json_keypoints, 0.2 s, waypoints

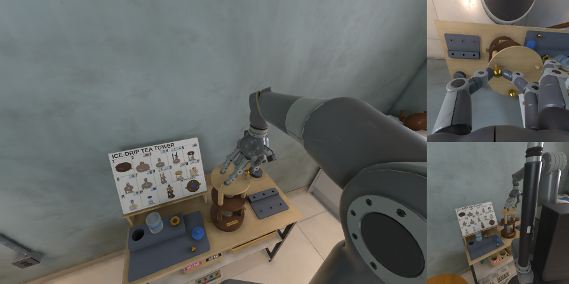R 470 78 362, -3 5 -100, -44 90 6, 15, tips 0 -20 176, 30 103 173, 0 19 178, -30 95 176. Base. Camera 27 167 811, 81 9 -58, 12 -99 0
{"arm": {"points": [473.1, 72.0, 482.0, 477.8, 62.3, 361.1, 462.2, 94.1, 363.2], "thumb": [0.0, -20.1, 175.6], "index": [30.3, 103.2, 173.3], "middle": [0.0, 18.6, 177.5], "ring": [-30.3, 94.5, 176.2]}, "base": [0.0, 0.0, 0.000]}

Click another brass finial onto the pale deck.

{"arm": {"points": [471.6, 72.6, 478.0, 474.0, 68.9, 357.7, 464.9, 87.7, 358.7], "thumb": [0.0, -7.4, 170.7], "index": [30.3, 108.2, 169.8], "middle": [0.0, -0.2, 169.7], "ring": [-30.3, 94.6, 176.2]}}
